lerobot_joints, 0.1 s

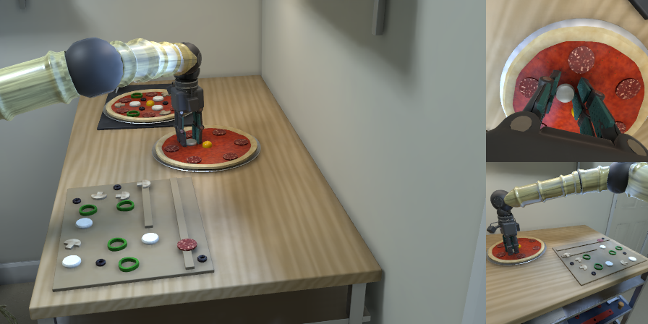R joints 105 3 70 76 110 75 -38, 784 204 30, 0 0 -100, 96 27 0, 34. Torso joints 565. Camera 685 -1385 715, 14 89 -44, 99 -16 -1
{"j1.pos": 104.8, "j2.pos": 3.2, "j3.pos": 69.5, "j4.pos": 76.5, "j5.pos": 109.7, "j6.pos": 75.2, "j7.pos": -37.6, "grip.pos": 30, "t1.pos": 564.6}

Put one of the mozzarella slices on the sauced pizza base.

{"j1.pos": 104.8, "j2.pos": 3.2, "j3.pos": 69.5, "j4.pos": 76.4, "j5.pos": 109.7, "j6.pos": 75.2, "j7.pos": -37.7, "grip.pos": 42, "t1.pos": 564.6}
